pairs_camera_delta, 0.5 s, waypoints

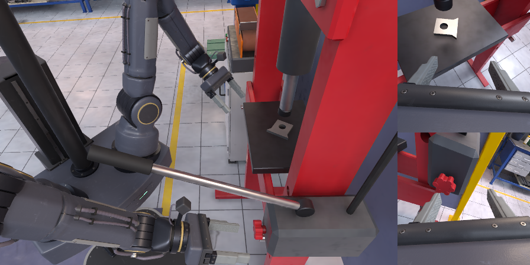R 89 246 600, 97 16 18, 11 37 -92, 80. L 124 -108 938, 66 75 9, -59 59 -54, 90. Camera 691, -7 -71 -70

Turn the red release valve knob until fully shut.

R: position x=+12 y=-9 z=+51 rotation rx=-6.1 ry=+13.4 rz=-11.5 | L: position x=+0 y=+0 z=+0 rotation rx=-0.1 ry=+0.5 rz=+0.3
